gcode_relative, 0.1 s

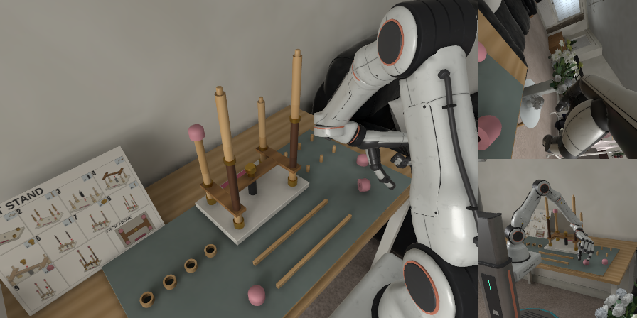R 286 -396 123, -62 -2 -78, -32 -91 27, 37, tips 21 26 176, 21 107 178, 9 62 105, -14 57 94, -31 56 84. Base. Camera 84 351 781, 62 -45 -65, -65 -76 -9

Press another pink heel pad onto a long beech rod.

G91 G1 X-2.1 Y3.9 Z-1.8 A-0.2 B-0.9 C-3.9 S37.0
